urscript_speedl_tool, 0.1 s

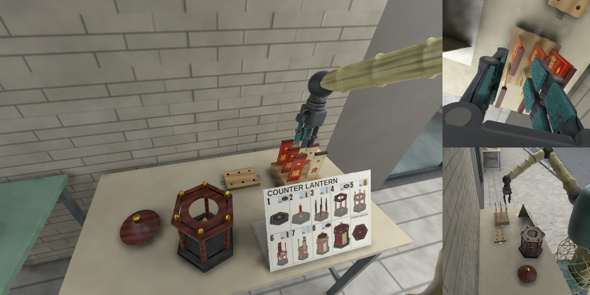R 338 459 647, 0 100 1, -29 -1 96, 33. Base. Head -15 37. Camera 763, 0 61 79, 100 0 0

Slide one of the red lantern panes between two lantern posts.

speedl(in_tool([-0.039, 0.011, 0.155, 0.02, 0.01, 0.14]), a=5)
rq_move(169)
set_base([0.000, 0.000, 0.00])
set_head([0.00, 0.00])
